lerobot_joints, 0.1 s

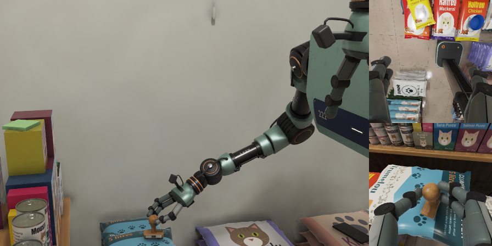R joints -23 38 90 -90 15 -148, 479 -404 785, 83 20 -51, 24 -97 0, 24, tips 0 -21 146, 12 20 147, -12 20 147. L joints 19 146 126 -32 79 -71, 314 326 1284, 0 0 -100, 0 -100 0, 126, tips 0 75 145, 12 -74 147, -12 -74 147. Torso joints 745. Camera 687 834 1441, -23 -94 -26, -97 24 0
{"right_j1.pos": -22.6, "right_j2.pos": 37.7, "right_j3.pos": 90.2, "right_j4.pos": -90.3, "right_j5.pos": 14.7, "right_j6.pos": -148.1, "right_grip.pos": 19, "right_thumb_x.pos": 0.0, "right_thumb_y.pos": -21.0, "right_thumb_z.pos": 145.5, "right_index_x.pos": 11.5, "right_index_y.pos": 20.2, "right_index_z.pos": 146.5, "right_middle_x.pos": -11.5, "right_middle_y.pos": 20.5, "right_middle_z.pos": 146.6, "left_j1.pos": 19.1, "left_j2.pos": 146.3, "left_j3.pos": 125.9, "left_j4.pos": -32.3, "left_j5.pos": 78.7, "left_j6.pos": -70.6, "left_grip.pos": 100, "left_thumb_x.pos": 0.0, "left_thumb_y.pos": 75.2, "left_thumb_z.pos": 145.4, "left_index_x.pos": 11.5, "left_index_y.pos": -74.1, "left_index_z.pos": 146.5, "left_middle_x.pos": -11.5, "left_middle_y.pos": -74.1, "left_middle_z.pos": 146.5, "t1.pos": 744.7}

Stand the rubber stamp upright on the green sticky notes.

{"right_j1.pos": -22.6, "right_j2.pos": 37.7, "right_j3.pos": 90.2, "right_j4.pos": -90.3, "right_j5.pos": 14.7, "right_j6.pos": -148.1, "right_grip.pos": 7, "right_thumb_x.pos": 0.0, "right_thumb_y.pos": -12.1, "right_thumb_z.pos": 142.4, "right_index_x.pos": 11.5, "right_index_y.pos": 14.6, "right_index_z.pos": 144.7, "right_middle_x.pos": -11.5, "right_middle_y.pos": 14.8, "right_middle_z.pos": 144.8, "left_j1.pos": 19.1, "left_j2.pos": 146.3, "left_j3.pos": 125.9, "left_j4.pos": -32.3, "left_j5.pos": 78.7, "left_j6.pos": -70.6, "left_grip.pos": 100, "left_thumb_x.pos": 0.0, "left_thumb_y.pos": 75.2, "left_thumb_z.pos": 145.4, "left_index_x.pos": 11.5, "left_index_y.pos": -74.1, "left_index_z.pos": 146.5, "left_middle_x.pos": -11.5, "left_middle_y.pos": -74.1, "left_middle_z.pos": 146.5, "t1.pos": 744.7}
